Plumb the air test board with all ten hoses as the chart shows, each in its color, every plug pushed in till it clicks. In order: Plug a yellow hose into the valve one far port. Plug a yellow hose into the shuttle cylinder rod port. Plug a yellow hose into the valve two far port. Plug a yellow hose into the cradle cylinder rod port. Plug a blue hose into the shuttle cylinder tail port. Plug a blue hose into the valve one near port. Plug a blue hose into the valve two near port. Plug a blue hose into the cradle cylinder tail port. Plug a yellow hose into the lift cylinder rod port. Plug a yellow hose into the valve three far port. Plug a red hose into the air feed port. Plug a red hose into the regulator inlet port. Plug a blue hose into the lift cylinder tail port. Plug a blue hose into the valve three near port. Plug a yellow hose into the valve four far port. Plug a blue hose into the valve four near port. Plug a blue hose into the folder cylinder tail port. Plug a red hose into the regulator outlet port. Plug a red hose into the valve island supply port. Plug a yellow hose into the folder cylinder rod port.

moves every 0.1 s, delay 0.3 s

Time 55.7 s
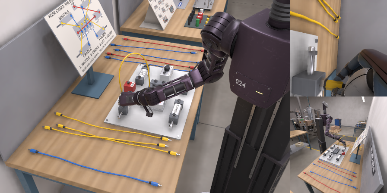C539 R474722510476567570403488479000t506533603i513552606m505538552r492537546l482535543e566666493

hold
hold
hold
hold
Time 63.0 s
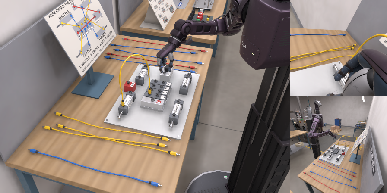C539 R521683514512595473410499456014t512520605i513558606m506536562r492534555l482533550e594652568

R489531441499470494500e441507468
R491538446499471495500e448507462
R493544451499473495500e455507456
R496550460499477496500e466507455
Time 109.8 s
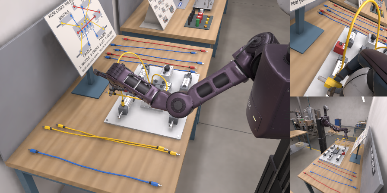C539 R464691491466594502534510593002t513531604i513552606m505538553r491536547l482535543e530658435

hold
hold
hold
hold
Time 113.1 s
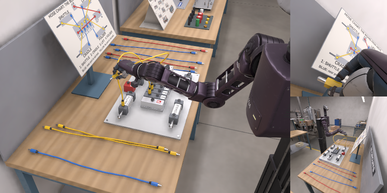C539 R470671496448579531435439546001t513531604i513551606m505538553r491536547l482535543e570678476

R511488491515473486500
R515489490513473485500
R521490489511473485500
R526491488510473485500
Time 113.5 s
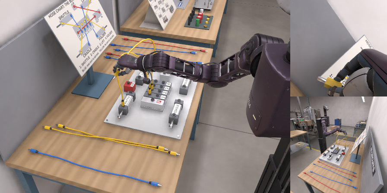C539 R472666493450581532416447505001t513531604i513551606m505538553r491536547l482535543e575665496

R534492487508471484500
R539493489506472485500e522421535
R540495493504476487500e524410529
R538497495503480489500e516396518
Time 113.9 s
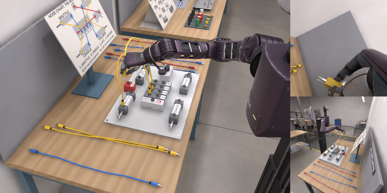C539 R483663488457586526412468464001t513531604i513551606m505538553r491536547l482535543e582644512

R537498494502481490500e505387503
R537499495501482491500e494391488
R537499500501485493500
R536500502501486494500e467406459
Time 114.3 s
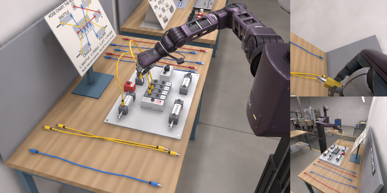C539 R499663485465592519424484437001t513531604i513551606m505538553r491536547l482535543e588605520

R542504502502484495500e467429459
R553510502502479497500e482460472
R558519507503478503500e507494497
R556532511505479510500
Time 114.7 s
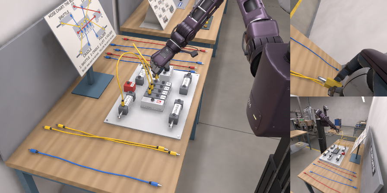C539 R515664486469594513439491422001t513531604i513551606m505538553r491536547l482535543e580571508

R544545511506485517500
R528557509506492521500
R512564505505497522500e522578527
R500565504505499519500
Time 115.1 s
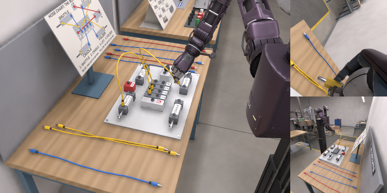C539 R536676489455589509463491408001t513531604i513551606m505538553r491536547l482535543e589577512

R493559505505500515500
R488550506503500510500
R488538506502501506500
R489528506501501504500
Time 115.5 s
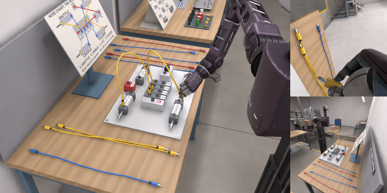C539 R538701492432572512469487406001t513531604i513551606m505538553r491536547l482535543e594608520

R492518504
Rt503527486i506472485
Rt502519492i504479491m500500499
Rt501514495i503484494
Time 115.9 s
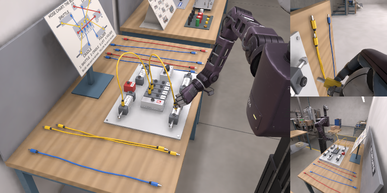C539 R533713495427567513469486406001t514532604i513551606m505538553r491536547l482535543e592623519

hold
R499501499501500500500
R497506500504500499500
R495510500507500498500
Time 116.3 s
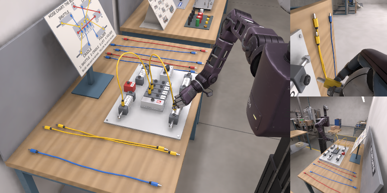C539 R533713495427567514469486406002t514530605i513551606m505538552r491536547l482535543e592623519

R496507500
R498503499502500499500
hold
hold
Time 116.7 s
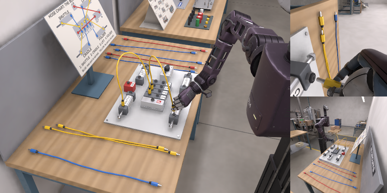C539 R532716495429568518469492405002t514530605i514551606m505538552r491536547l482535543e592625519

hold
hold
hold
hold
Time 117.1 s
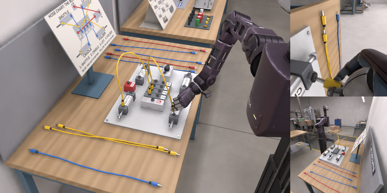C539 R532717495429568518469493405002t514530605i514551606m505538552r491536547l482535543e592625519

hold
R500499498
hold
R500501498
R500503498
R501504498
R501504499
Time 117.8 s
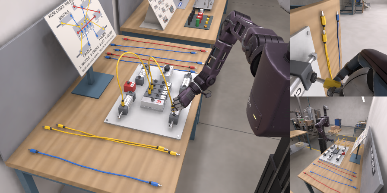C539 R532716495429568518469493405002t514530605i514551606m505538552r491536547l482535543e592625519

R501503499
hold
R503502498
R504502497t502519492i503481492m500500501
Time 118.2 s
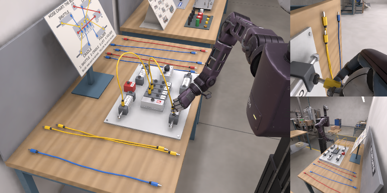C539 R532718495429568518469493405002t514530605i514551606m505538552r491536547l482535543e592627519

R504502497t502522491i503478491
Rt503524489i503475488
Rt504527487i502472485
Rt505529485i504469483
